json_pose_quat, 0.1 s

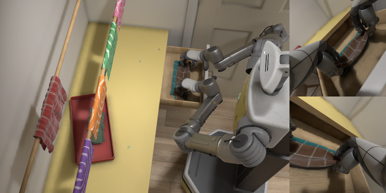R 407 -420 687, 15 -3 -99, 96 -22 15, 32, tips 15 27 134, 25 75 135, 6 75 135, -11 76 132. L 384 -247 688, 15 -4 -99, -95 27 -16, 32, tips 15 -26 134, 25 -74 135, 6 -75 135, -12 -75 132. Base. Camera 344 764 2441, 13 -46 -88, -96 -27 0
{"right": {"position": [0.407, -0.420, 0.687], "rotation": [0.059, 0.780, 0.621, 0.047], "gripper": 0.032, "thumb": [0.015, 0.027, 0.134], "index": [0.025, 0.075, 0.135], "middle": [0.006, 0.075, 0.135], "ring": [-0.011, 0.076, 0.132]}, "left": {"position": [0.384, -0.247, 0.688], "rotation": [0.048, -0.601, 0.795, -0.061], "gripper": 0.032, "thumb": [0.015, -0.026, 0.134], "index": [0.025, -0.074, 0.135], "middle": [0.006, -0.075, 0.135], "ring": [-0.012, -0.075, 0.132]}, "base": [0.000, 0.000, 0.000]}

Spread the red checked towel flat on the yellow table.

{"right": {"position": [0.405, -0.421, 0.688], "gripper": 0.033, "middle": [0.006, 0.076, 0.135]}, "left": {"position": [0.382, -0.247, 0.688], "thumb": [0.015, -0.027, 0.134], "middle": [0.006, -0.074, 0.135], "ring": [-0.012, -0.076, 0.132]}}
